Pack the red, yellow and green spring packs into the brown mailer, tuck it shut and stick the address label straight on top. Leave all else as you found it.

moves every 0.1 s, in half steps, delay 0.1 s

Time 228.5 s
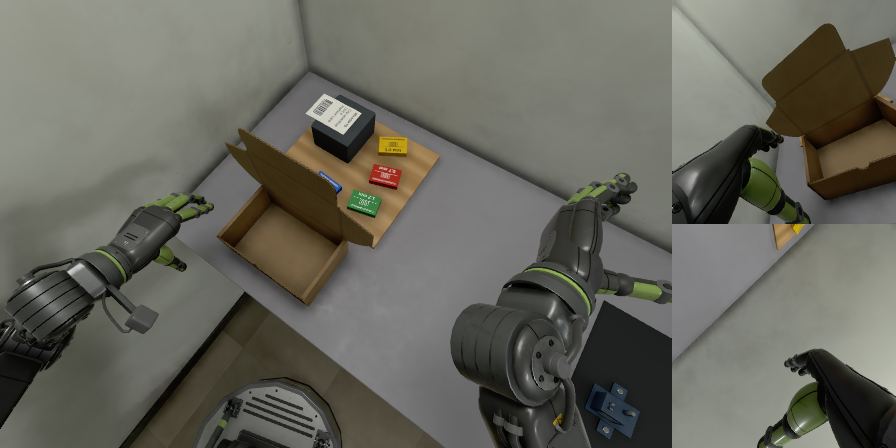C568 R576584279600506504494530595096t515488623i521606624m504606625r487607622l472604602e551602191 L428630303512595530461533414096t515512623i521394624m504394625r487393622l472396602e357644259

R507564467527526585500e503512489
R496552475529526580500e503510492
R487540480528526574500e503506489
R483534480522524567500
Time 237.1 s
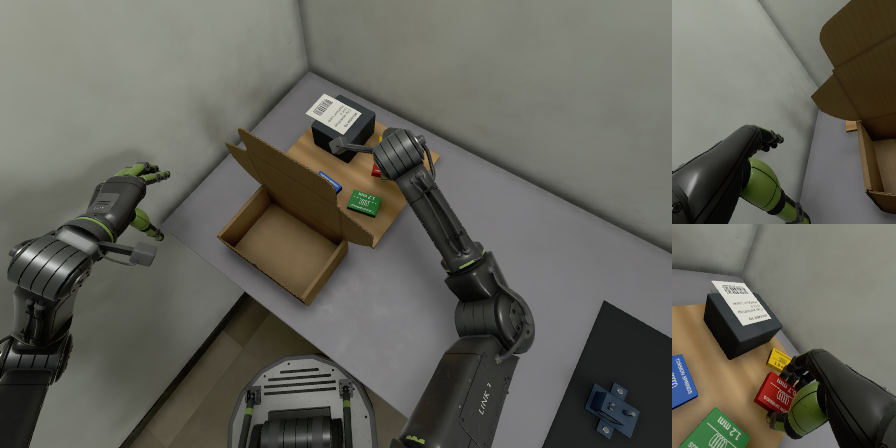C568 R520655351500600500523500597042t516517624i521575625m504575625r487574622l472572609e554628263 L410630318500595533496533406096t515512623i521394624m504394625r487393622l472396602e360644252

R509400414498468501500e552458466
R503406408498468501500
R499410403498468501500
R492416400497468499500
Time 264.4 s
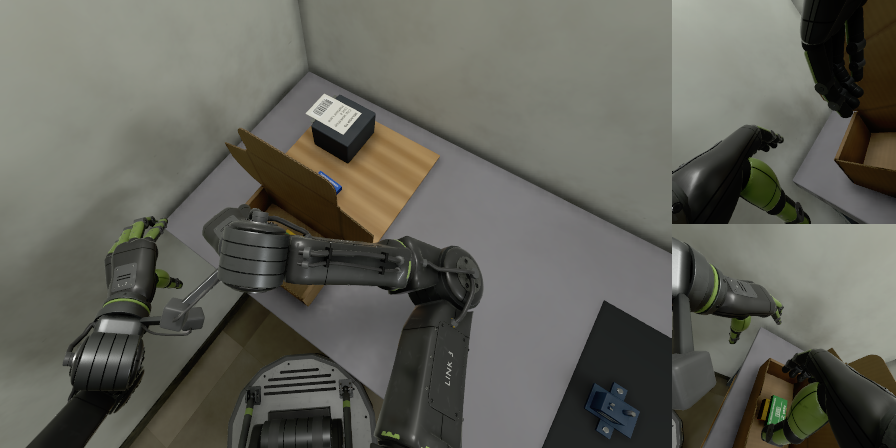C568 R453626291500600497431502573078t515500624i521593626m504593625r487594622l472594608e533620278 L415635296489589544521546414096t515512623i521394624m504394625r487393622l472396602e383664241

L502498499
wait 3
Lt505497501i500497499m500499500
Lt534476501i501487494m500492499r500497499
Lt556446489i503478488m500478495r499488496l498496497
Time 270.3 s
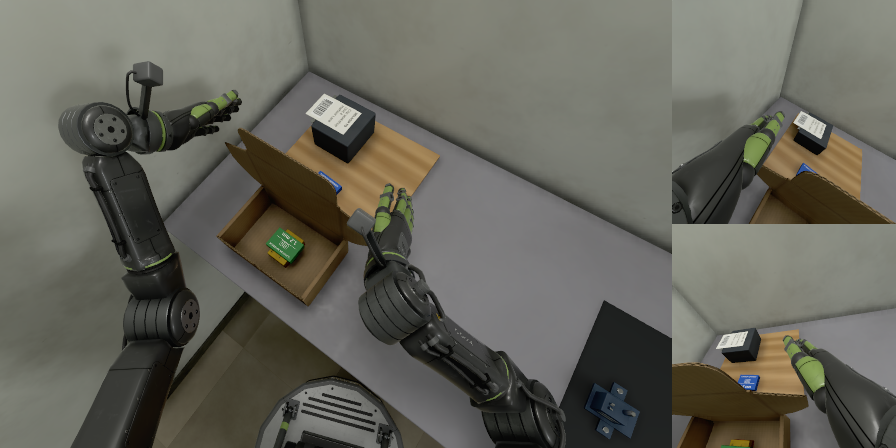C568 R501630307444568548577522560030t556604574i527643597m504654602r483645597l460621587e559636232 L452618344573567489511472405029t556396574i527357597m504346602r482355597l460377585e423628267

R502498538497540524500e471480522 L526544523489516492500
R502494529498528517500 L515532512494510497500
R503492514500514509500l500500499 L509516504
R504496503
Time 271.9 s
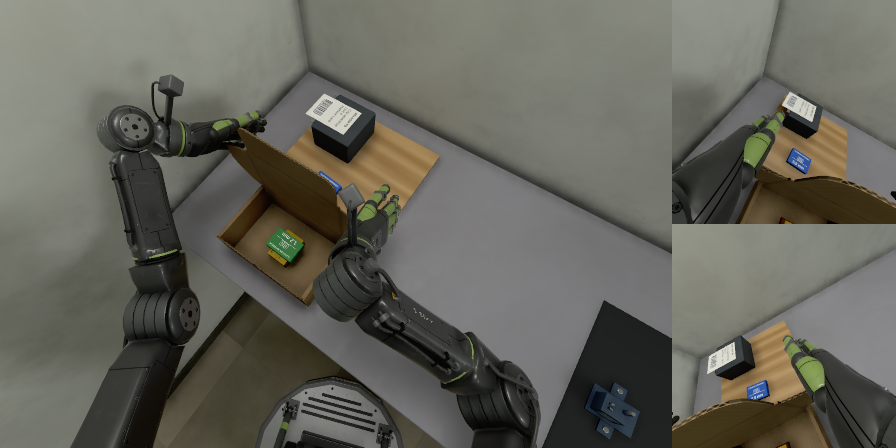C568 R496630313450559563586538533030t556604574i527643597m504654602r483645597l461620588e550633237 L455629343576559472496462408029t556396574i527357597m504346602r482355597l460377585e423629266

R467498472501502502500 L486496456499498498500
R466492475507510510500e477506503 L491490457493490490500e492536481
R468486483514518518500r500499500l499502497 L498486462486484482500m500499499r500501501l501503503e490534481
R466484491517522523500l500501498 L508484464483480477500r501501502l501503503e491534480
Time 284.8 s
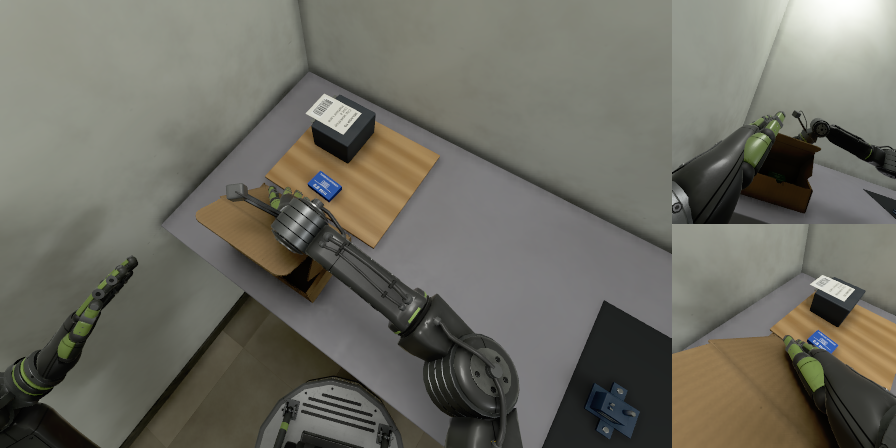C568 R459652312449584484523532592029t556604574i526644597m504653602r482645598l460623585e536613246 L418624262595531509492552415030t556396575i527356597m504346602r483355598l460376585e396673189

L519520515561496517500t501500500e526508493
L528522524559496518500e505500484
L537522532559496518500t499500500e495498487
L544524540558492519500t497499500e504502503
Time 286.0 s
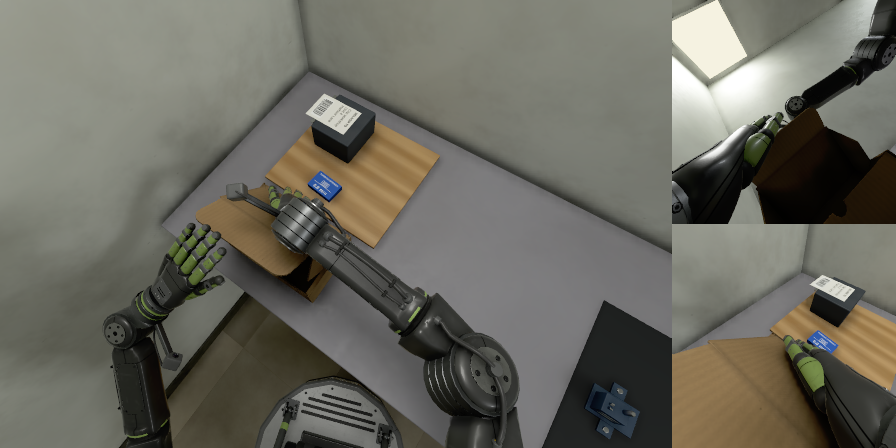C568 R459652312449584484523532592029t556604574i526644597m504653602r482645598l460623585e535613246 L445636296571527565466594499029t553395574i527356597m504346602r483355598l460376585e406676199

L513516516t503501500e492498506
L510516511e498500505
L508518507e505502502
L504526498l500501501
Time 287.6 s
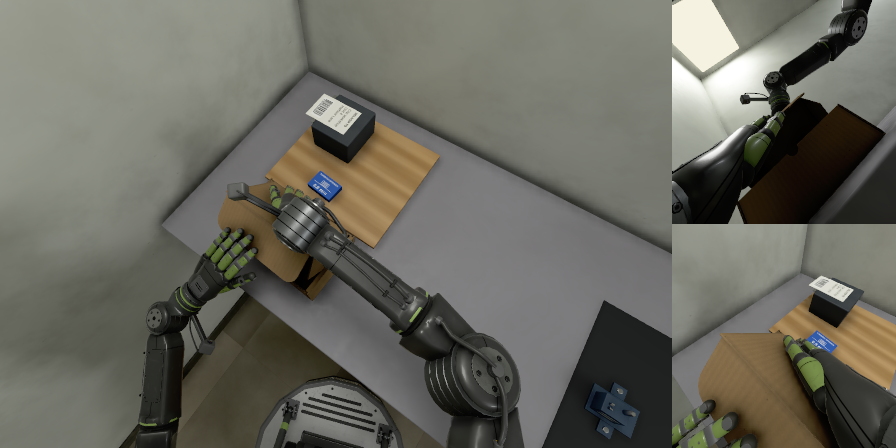C568 R459652312449584484523531592029t556604574i527644596m504653602r483645597l460624583e536613246 L447660302568533565461592494030t556396574i527356596m504346602r483355598l461378586e405676198

Ri500499501l501497504 L487498484466500525500i500501501l499497494
Ri500501499 L492494484466500525500l498497494
Ri500502499l501496505 L495492487470500520500l499498497
Ri499500502 L499496494r499502503
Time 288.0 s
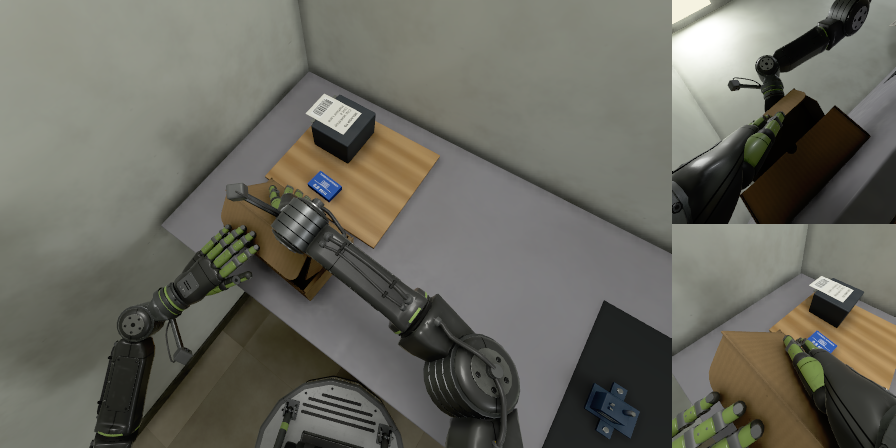C568 R459652312449584484523531592029t556604574i527644595m504653602r483645597l460624583e536613246 L444660298561558554447581474031t556396574i527357597m505344599r483354595l460376584e388669197

Rl502496505 L502500499494500506500m499503504l500499499
Rl502496506 Lm499504504r499503503
Ri500499500 Lm499505506r498502502
Ri500500499l501496505 Lr499502502
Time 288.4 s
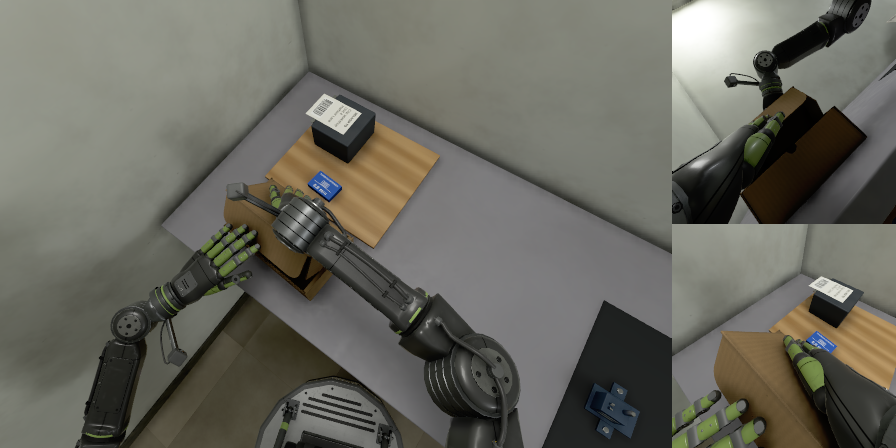C568 R459652312449585484523531592029t556604574i527644597m504653602r483645597l460624584e536613246 L443659298560561552445578472031t556396574i527357597m505344599r483354596l460375583e382666198

R496504497505504497500i501500500l501494506e500496500 L498504501491504505500m499505506r499503504
R496512502518512491500i501500500l501494507e501492502 L486508503482512514500
R496520502524514485500i500500501l501495505 L480512501475514520500m499506506r499504504
R497520499523508483500l501496504 L480514492471508522500m499506507r499502502
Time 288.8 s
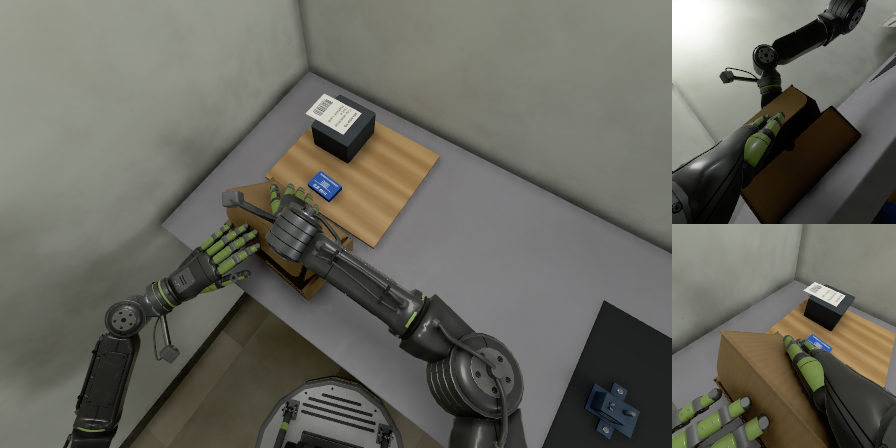C568 R459653314453588494529522593029t556604574i527644597m504653602r483645597l461622587e536611246 L441660298559567545439573470030t556396574i527357597m505345600r482354597l460375583e379664201

R497520495521504484500l500497503 L484512483474502523500m499506507r499502502
R496522493519502485500l500499501 L488512481475500522500m498506507r499502502
R495518491515500490500 L492510484478500518500m498507507r501500500
R496512493507500496500l499500499 Lr501498498
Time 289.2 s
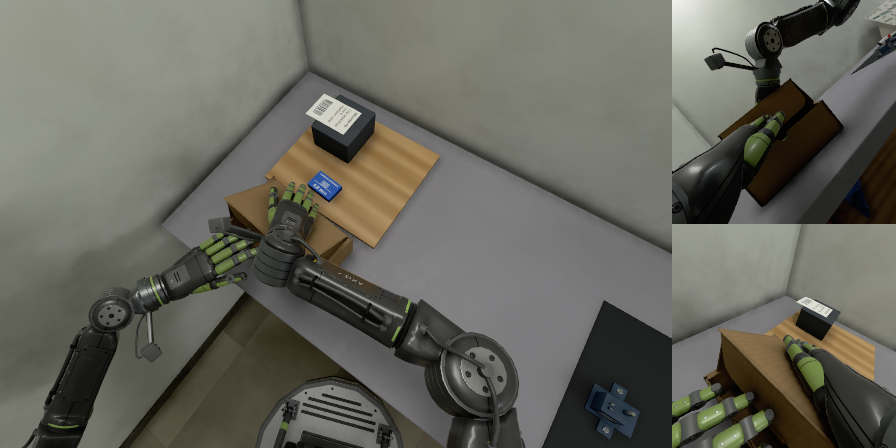C568 R460657315465593510533503594029t556604574i527644597m504653602r483645597l462620589e535612246 L437663294550581531430559460029t556396574i527357597m505347602r481357600l460375583e369655204

Rl499500499 L501500497
Rl499500498 Lm498503503
Rl498500498
R497508495504500498500l498501497 L501502497496500505500m498502501
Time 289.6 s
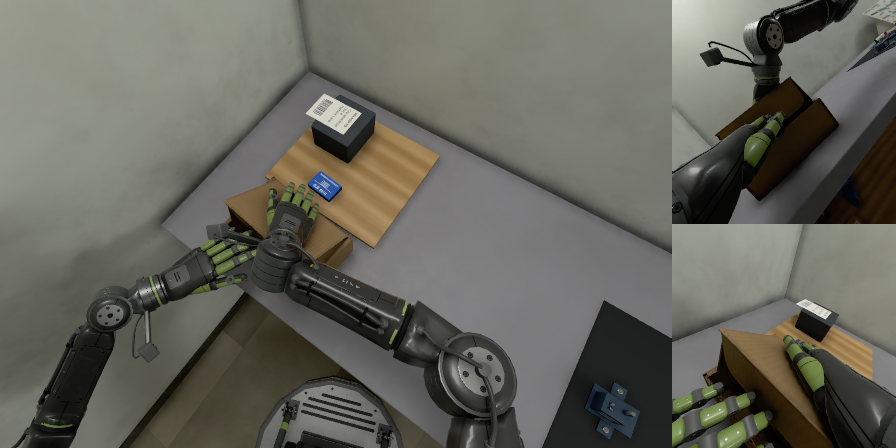C568 R460658315466593512533500594029t556604574i527644597m504653602r483645597l462620589e535612246 L437664294548583528428555458027t556396574i527357597m505351606r482355598l460375583e367653205

R497518495515500490500l498502496 L495512491491500509500m498500500
R498524496521502484500l498502495 L491516487488500511500
R500524496523502483500l498503494 L491514487490500507500m498499500
R502522499523500483500l499503494e485520497 L489506488494500506500m498498498
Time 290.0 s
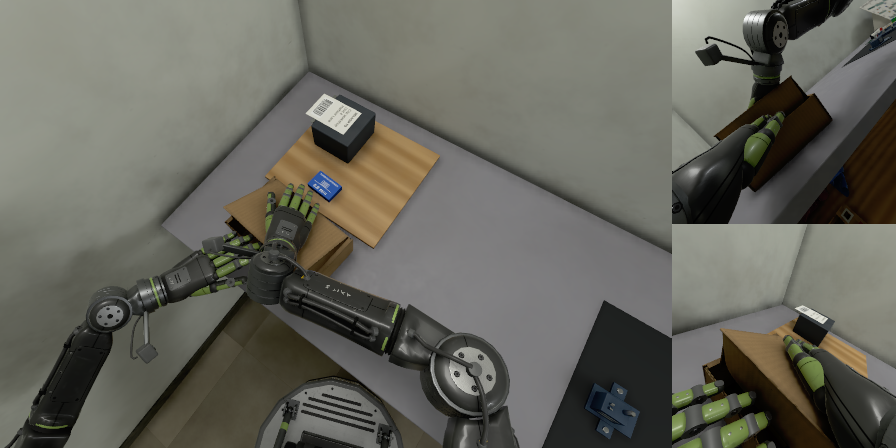C568 R460660315473594520533490594029t556604574i527644597m504653602r483645597l460622586e533613246 L436666292544586524426550456027t556396574i527357597m505352607r482355598l460375583e365651205

R502520499521500484500l500501500e483534493 L482496487m498497497
R504518500521502484500l501499503e484540491 L472490485m498496496
R504520500523502483500e483542489 L463488486m498496495
R505520502523500483500e483540489 L451486485m501497497
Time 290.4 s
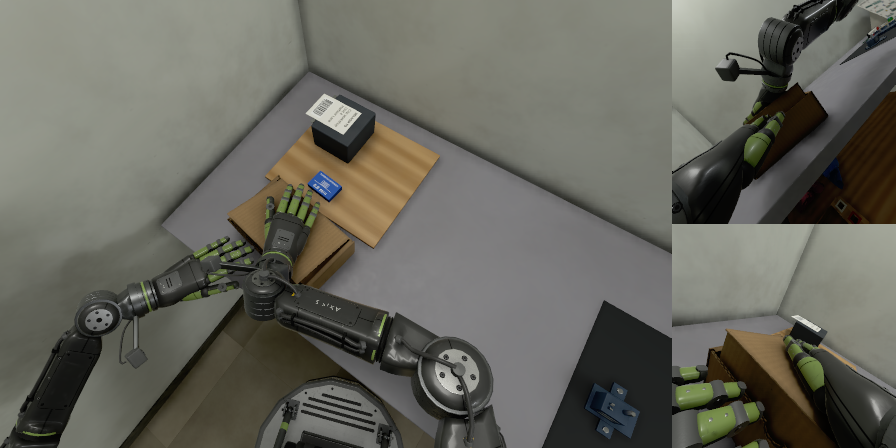C568 R461664316484593533531473591029t556604574i527644597m504653602r483645597l459624584e531619244 L431667290542588522425547454028t556396574i527357597m503349605r482355598l460375583e363649202

R505518502523500483500e485540488 L442486488m502498498
R506516503521500484500e485536488 L441488495
R506514503518500486500e485528490 L444490505
R505510502515500490500e488524490 L452492512500500500500
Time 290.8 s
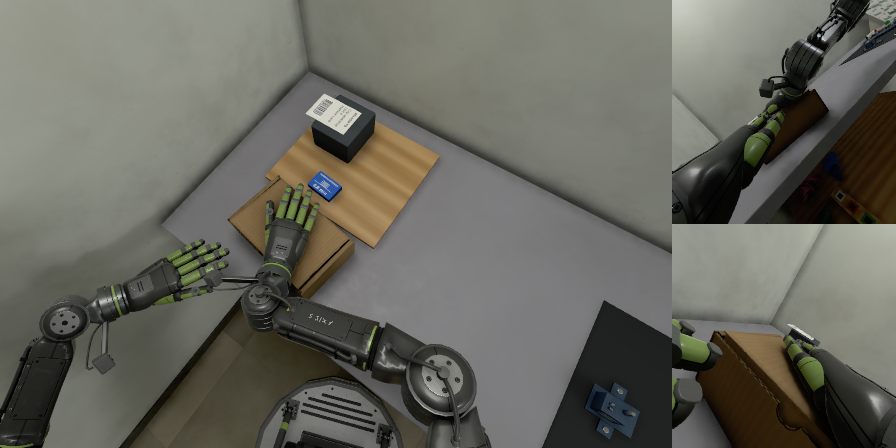C568 R462668318496588548526454585029t556604574i527644597m504653602r483645597l460623585e528626242 L418664288542588522425548454030t556396574i527357597m504346602r482355598l460375583e361647197

R503508501e491522491 L465494512
R502504499505500497500e494516492 L481496508
hold
L500498500
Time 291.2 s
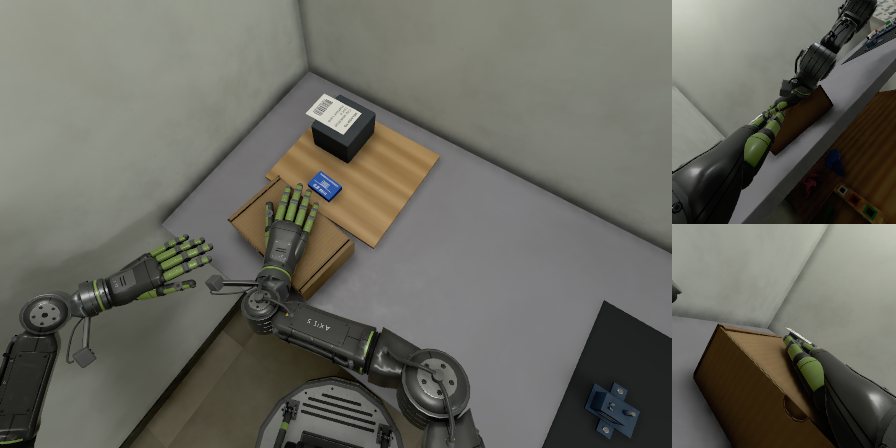C568 R462669318500586552524450583029t556604574i527644597m504653602r483645597l460623585e527630241 L411664290543588522425548454030t556396574i527357597m504346602r482355598l460375583e360645198

hold
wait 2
R504498498 L507492517504498498500
R504494498 L513484538508496498500
R502484499 L521476561514490497500
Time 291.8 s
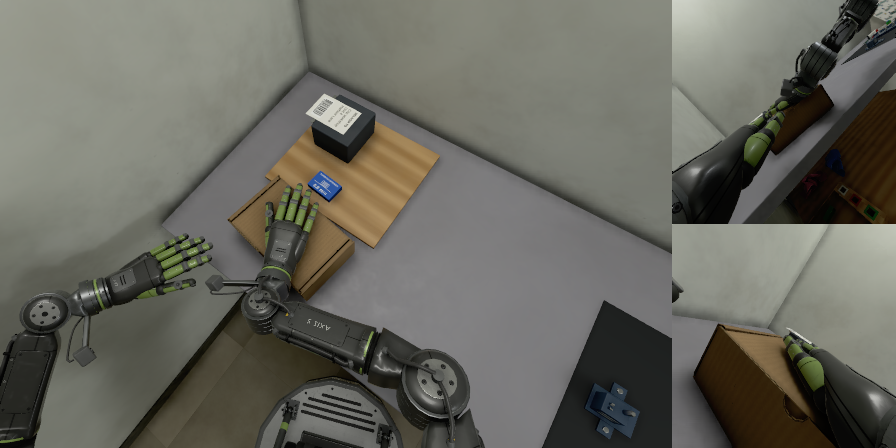C568 R462669318500586552524450583029t556604574i527644597m504653602r483645597l460623585e527630240 L411663291543587523425549454030t556396574i527357597m504346602r482355598l460375583e361646199

R501476497 L526470579520484496500e516510548
R501468497 L531468588526480493500e524518550
R503466496 L531466592530478493500
R502464495 L531466592530480493500
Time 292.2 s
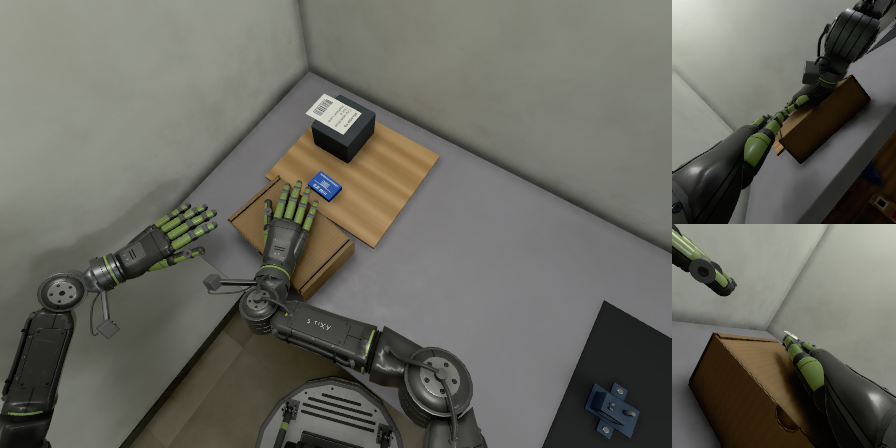C568 R463666318500585553524449583029t556604574i527644597m504653602r483645597l460623585e528629241 L415659306542583535430555454030t556396574i527357597m504346602r482355598l460375583e364648209

R501466493 L531468588526482493500
R500472487 L526474570518486495500
R501482484500498500500 L516480548512490498500
R501490488 L508488523
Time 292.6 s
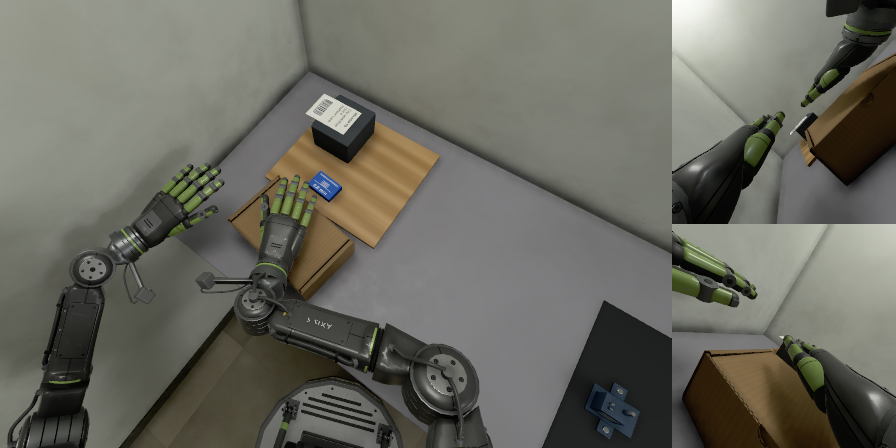C568 R463659317500585553524449582029t556604574i527644597m504653602r483645597l460623585e529626242 L422651327540572557440567457030t556396574i527357597m504346602r482355598l460375583e373652221

hold
hold
hold
Lt503502501i500501502m500501501
Lt518519511i499509510m501507506r500509508l500502502
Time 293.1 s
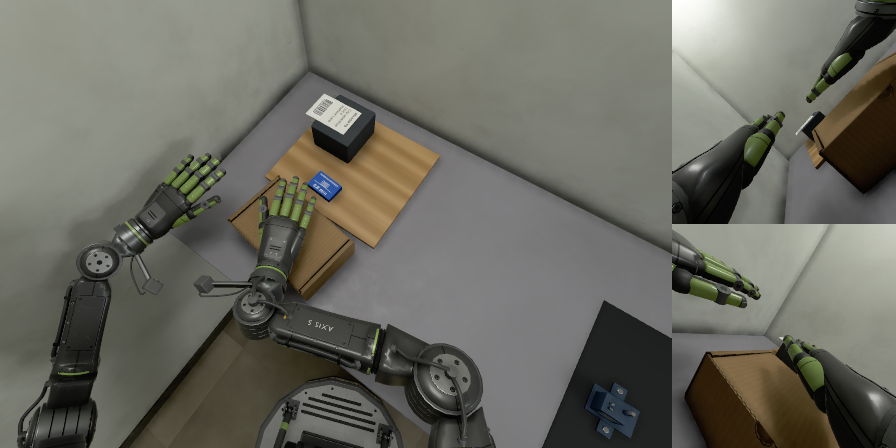C568 R462658316499585553523449583029t556604574i527644597m504653602r483645597l460623585e530626242 L422650331539570560441569457030t556396574i527357597m504346602r482355598l460375583e374653223

Lt521547529i498521519m501517514r502546523l502521517
Lt500574542i498529521m502533519r505589505l511562517
Lt457587538i498527516m501534516r507587464l517579485
Lt446569520m501524508r506551450l513556460
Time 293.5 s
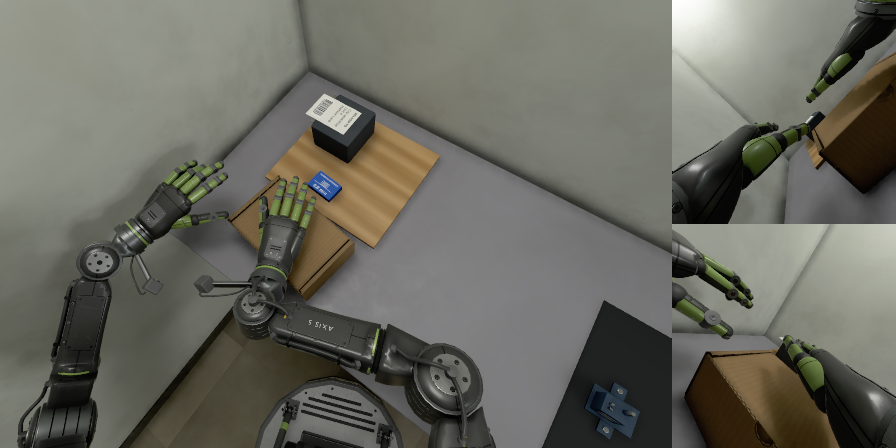C568 R462658316499585553523449583029t556604574i527644597m504653602r483645597l460623585e530626242 L422650331539570560441569457047t576427595i525372612m505360613r484388618l462390596e374653223

Lt455540504m500514503l511519462
Lt478518497i500503501r500502491
Lm500503500r500500494l502500495
Ll501500498 B500501498
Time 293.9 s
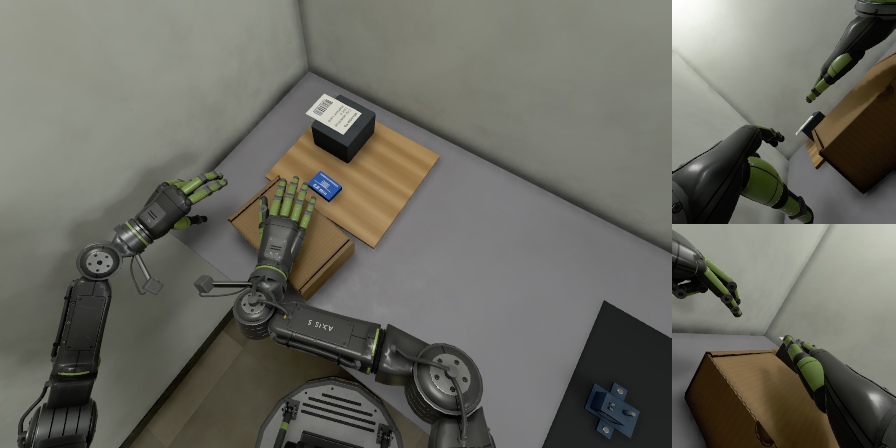C568 R462658316499585553523449583029t556604574i527644597m504653602r483645597l460623585e530626242 L422650331539570560441569457096t518510624i524394624m506393625r490460571l478461561e374653223

Lt499501500r500500498 B502507488
Lr500500499 B506516473
B510525456
B512532444
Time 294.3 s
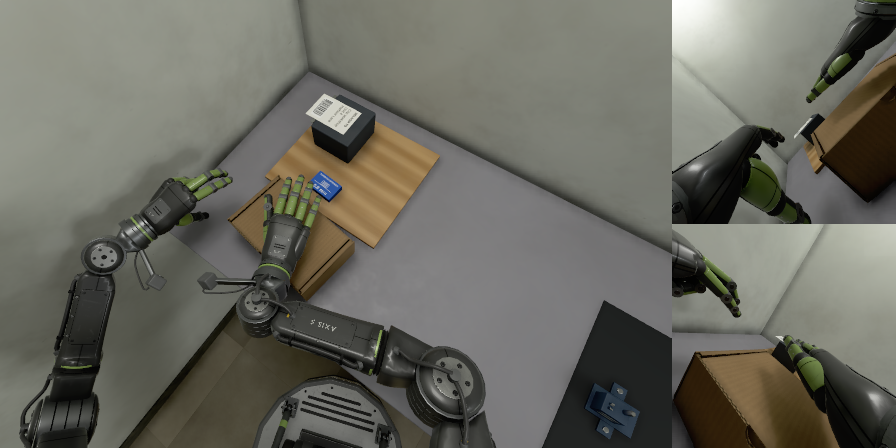C568 R466657317501585553526448582029t556604574i527644597m504653602r483645597l460623585e530626242 L426650334541570559439569460096t515512623i524395624m506394625r490460567l479461560e374653228

B514537435
L502498499 B516539432
B516538433
B513534440
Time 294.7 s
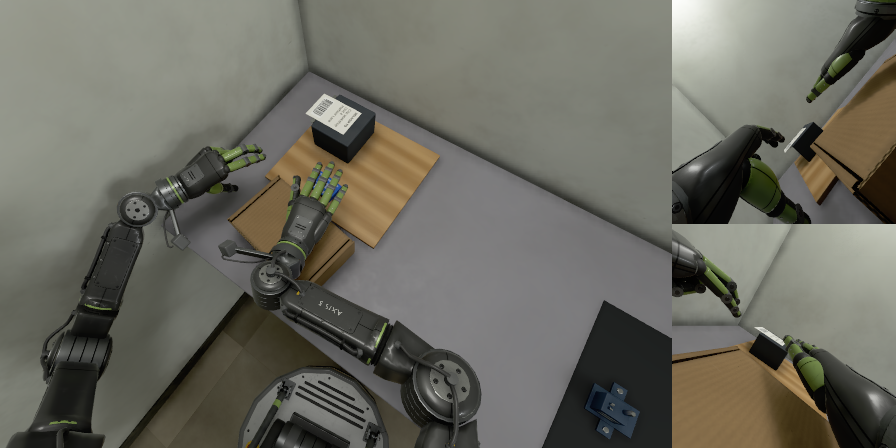C568 R479658327511585552540449576029t556604574i527644597m504653602r483645597l460623585e529626240 L443650350551570550433569471096t515512623i524395624m506394625r490460566l479461560e373653256

B511528450
R503494492 B508520465
B504510482
hold
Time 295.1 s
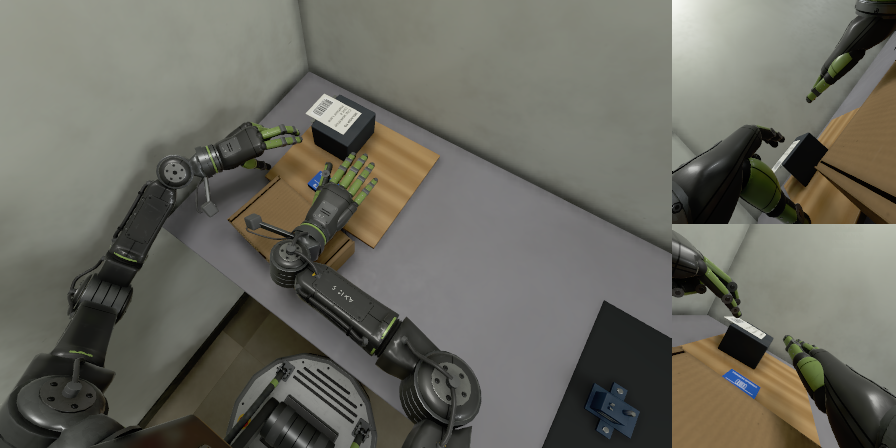C568 R492658333519585549552449569029t556604574i527644597m504653602r483645597l460623585e529626239 L461650362558570541430569482096t515512623i524395624m506394625r490460566l479461560e376653278

hold
hold
hold
hold
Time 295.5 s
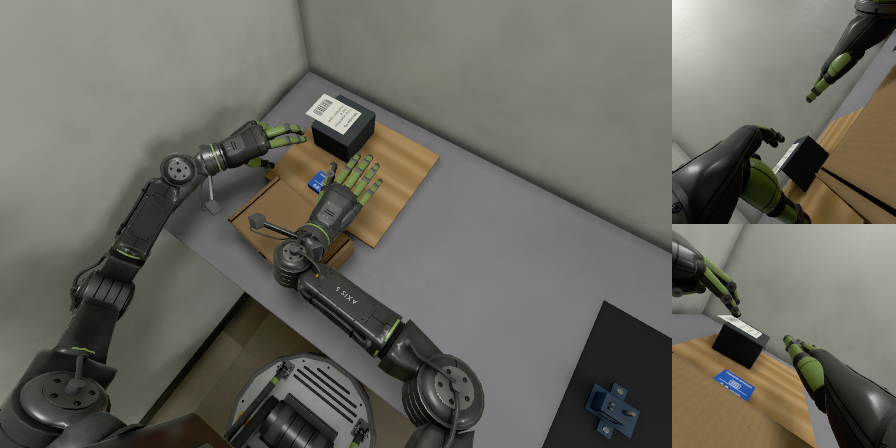C568 R494657332519585549552449568029t556604574i527644597m504653602r483645597l460623585e529626239 L462650361558570541429568483096t515512623i524395624m506394625r490460566l479461560e377653279

hold
hold
hold
hold
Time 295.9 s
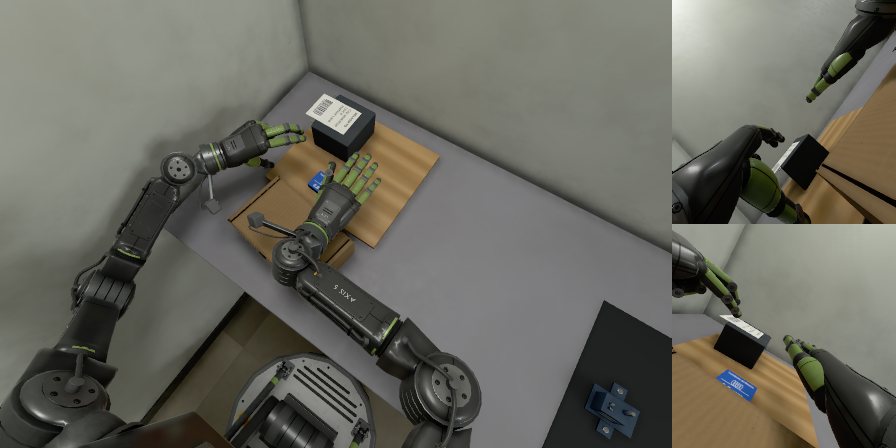C568 R493658333519585549552449568029t556604574i527644597m504653602r483645597l460623585e528626239 L462650362558570541429569482096t515512623i524395624m506394625r490460566l479461560e377653279

hold
hold
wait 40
L507500521498498492500t500486501i500514501m500510500
L513502550497496481500t500483501i500517501m500512500
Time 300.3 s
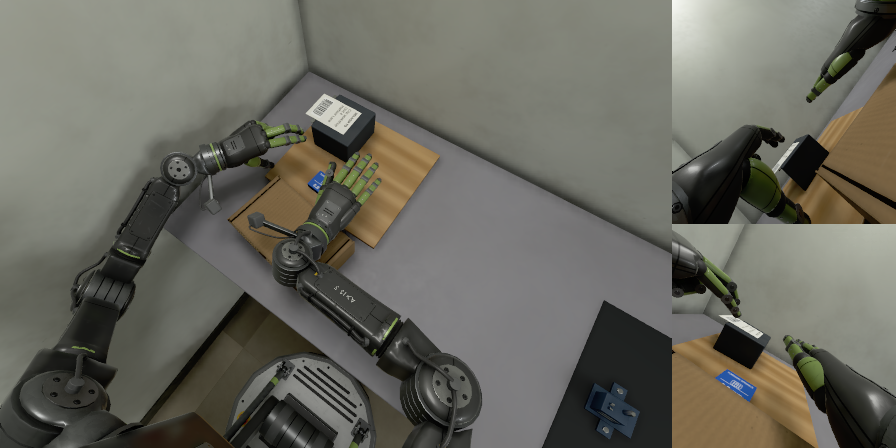C568 R493658333519585549552449568029t556604574i527644597m504653602r483645597l460623585e528626239 L462650362558570541429569482096t515512623i524395624m506394625r490460566l479461560e377653279

L520502585496492466500t500486501i500514501m500512500
L525504602495486457500t500487500i500513500m500512500
L526506588496484463500t499486500i500513500m500512500
L520504559499488478500t500488500i500512500m500512500
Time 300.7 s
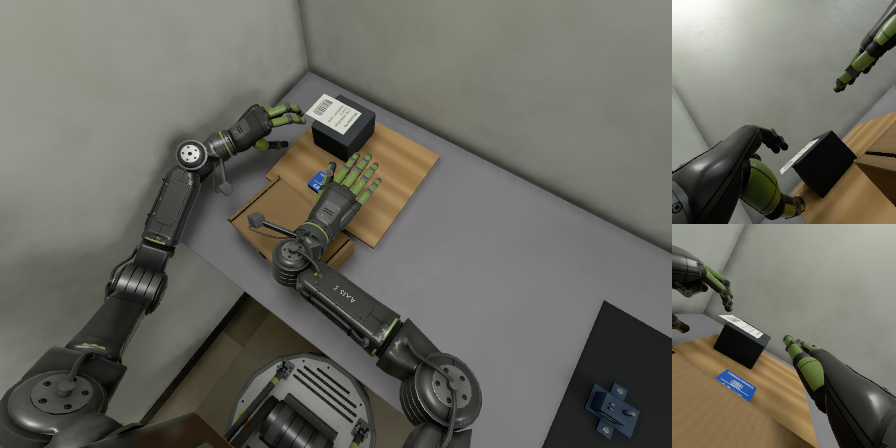C568 R493658333519585549552449568029t556604574i527644597m504653602r483645597l460623585e528626239 L466651378570557543448582476067t515494625i524414625m506409625r490460566l479461560e395657285

L508498528502494490500t500490500i500512500m500512500
L501496506t500491500i500505500m500512500
L499496498500498500500t500493500i500505500m500511500
Lt501492498i499506499m500504499r500500499l500500499
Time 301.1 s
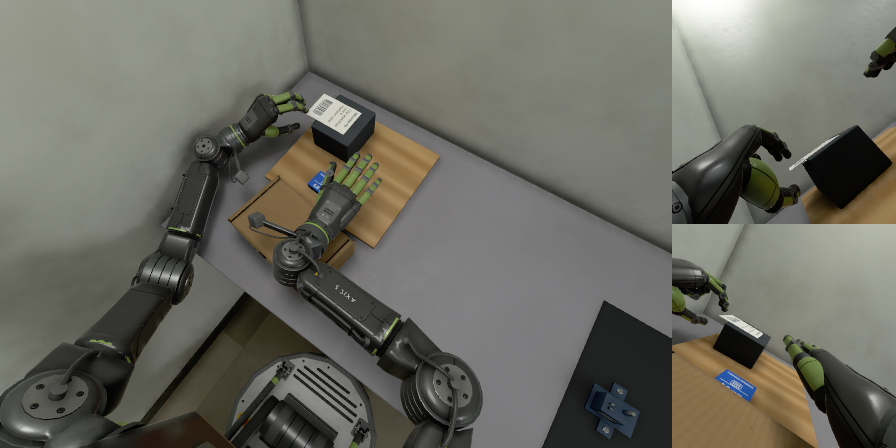C568 R493658333519585549552449568029t556604574i527644597m504653602r483645597l460623585e528626239 L468652387574550546458587474037t515479625i524429625m506425625r490460566l479461560e405655288

Lt500498500i500502500m500503500r500500499l500501500
L504498498t501491498i500505499m500505499r500500499l500500499
L515498508t500498500i500502500m500502500l500500501
L529496516t499503501i500498501r500500501
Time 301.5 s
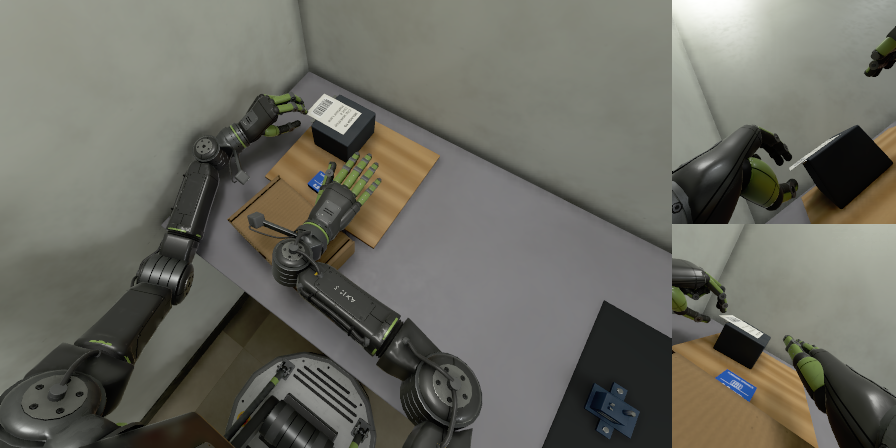C568 R493658333519585549552449568029t556604574i527644597m504653602r483645597l460623585e528626239 L469652387573550546458587473024t516472624i524433625m506432625r490460565l479461559e405655288

L534496518m500498501
L533496516t499498501i500504501m500504501
L524494512t500495500i500506500
L518492509t500494500i500508499m500505500
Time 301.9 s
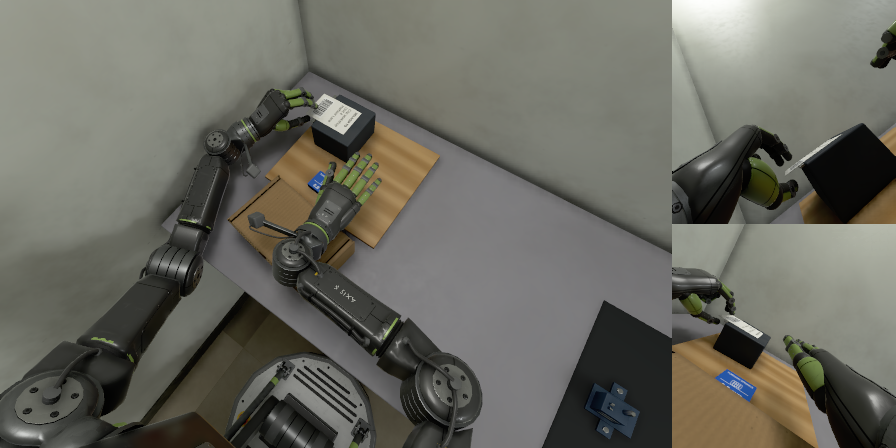C568 R493658333519585549552449568029t556604574i527644597m504653602r483645597l460623585e528626239 L475652391573550546458587473025t515473625i524433626m506433626r490460566l479461560e412652292

L510492502t500494500i500508500m500506500
L504490498t500495500i500506500m500506500
Lt500495500i500506500m500506500
L499492498t500495499i500506499m500506499
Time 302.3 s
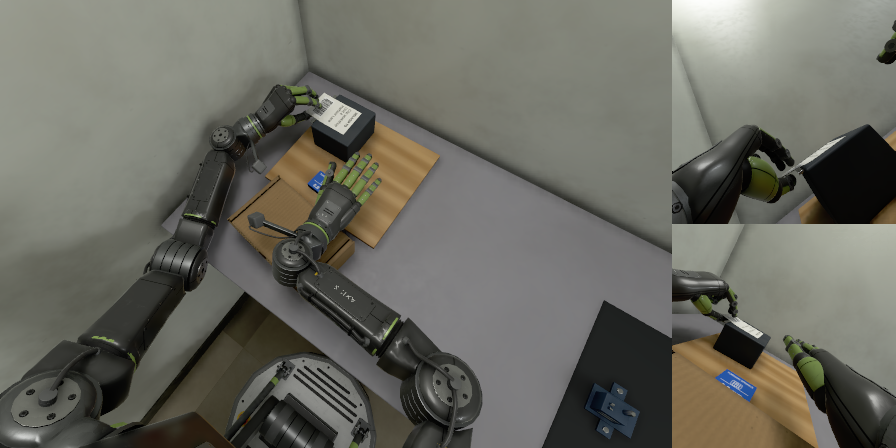C568 R493658333519585549552449568029t556604574i527644597m504653602r483645597l460623585e528626239 L478651393573550546458587473008t515466625i524443626m506441626r490460566l479461560e414650294

Lt500495500m500506500
Lt500495500m500505500
Lt500499499m500501499
Lt501493497i499503499m500502498r500500498l500500499
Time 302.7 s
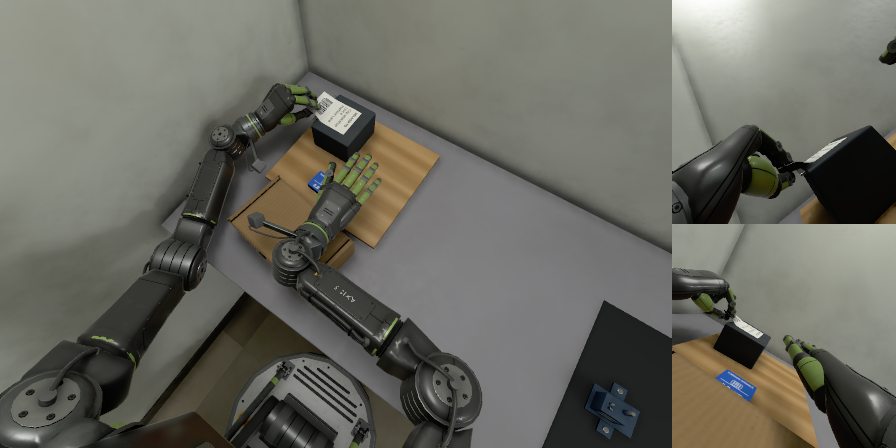C568 R493658333519585549552449568029t556604574i527644597m504653602r483645597l460623585e528626239 L477650393573550546458587473000t515462625i524449625m506447626r490460566l479461560e414650294

L501494497t501489495i498505498m500504497r500500497l501500497
L500488496t501487495i498506498m500505497r500500497
L500478496t501488496m500506497r500500497l501499497
L500464496r500500497
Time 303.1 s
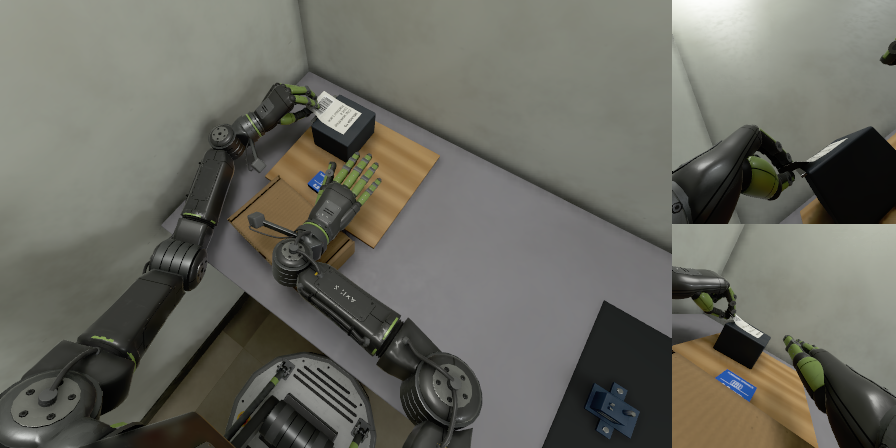C568 R493658333519585549552449568029t556604574i527644597m504653602r483645597l460623585e528626239 L477650393573550546458587473000t515461624i523449625m506447625r490460564l479461558e414650294

L500448496r500500497l500500498
L499436489500502500500m499504498r500500497l500500498
L499436480e472492506
L498456467500504500500i499506497r500499497l500499498
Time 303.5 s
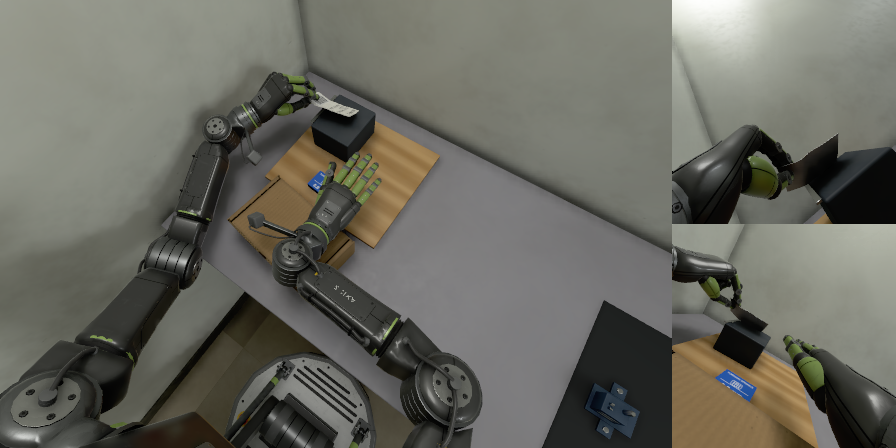C568 R493658333519585549552449568029t556604574i527644597m504653602r483645597l460623585e528626239 L477640392573550546458587473000t515459624i523449625m507448624r490460560l479460555e411649295

L499480460500506500500
L501494472
L501496488t501494498i499504499m500502499r499499499l500499498
L501496497500502500500
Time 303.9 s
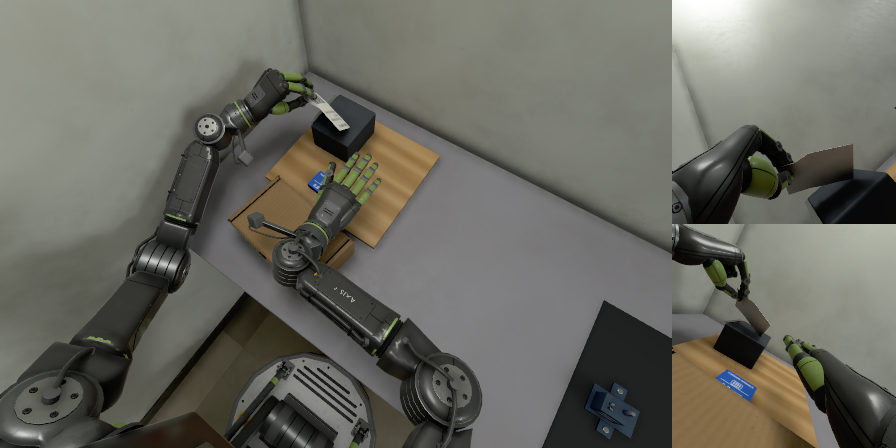C568 R493657332519585549552449568029t556604574i527644597m504653602r483645597l460623585e528626239 L477635386575550544457586474000t515459624i524449625m506448625r490459557l479459553e405650293

L501496497r500499499
Lr500499499
R499496494 L500496496
R497494481 L500486496
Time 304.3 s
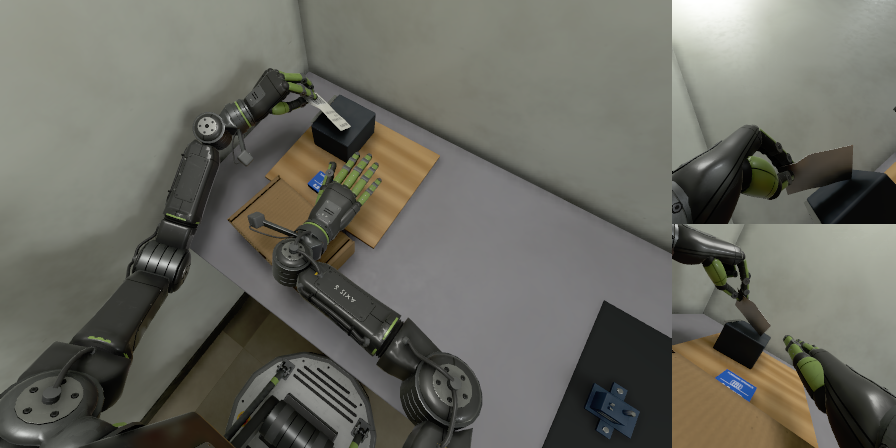C568 R493658333519585549552449568029t556604574i527644597m504653602r483645597l460623585e528626239 L477635386575550543457586475000t515460624i524449625m507448625r490458556l478459551e405650293

R495492464499498498500 L499478494
R491488444497494499500 L497468477502500499500
R489486427495492498500 L492466455504500498500
R488486418491486496500e541494483 L486476426505500497500
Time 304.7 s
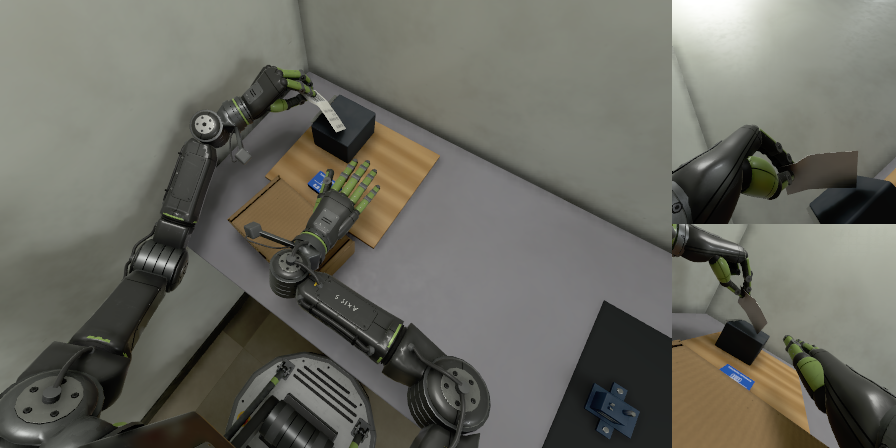C568 R492657328519585549551449569029t556604574i527644597m504653602r483645597l460623585e532627237 L477632385575550543457587475000t515460624i524449625m507448625r490458556l478458551e403650293

R486488414486480494500e544488481 L479490400505502497500
R486488414480476492500e544482481 L474498387507504496500
R487488416477470492500 L471502382509504495500t502491497i499505498m499504498r500499500
R489492420477466490500 L471506382510506493500t502490496
